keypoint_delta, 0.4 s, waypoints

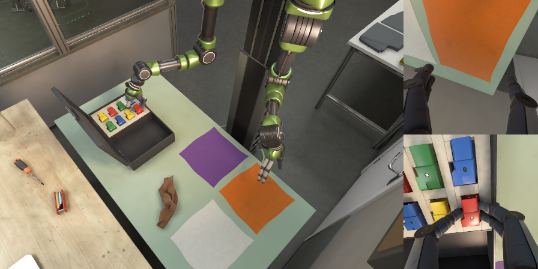R -318 1145 932, 0 100 0, 76 0 65, 29, tips 0 -24 145, 12 21 146, -12 22 147. L 350 1104 530, -1 88 -48, 74 33 59, 126, tips 0 75 145, 12 -74 147, -12 -74 147. Base. Camera 2084, 2 83 55, 100 -3 0

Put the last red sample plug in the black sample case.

R500500500494500495506500505t500497500i500505500m500504500 L500500500 B500500500
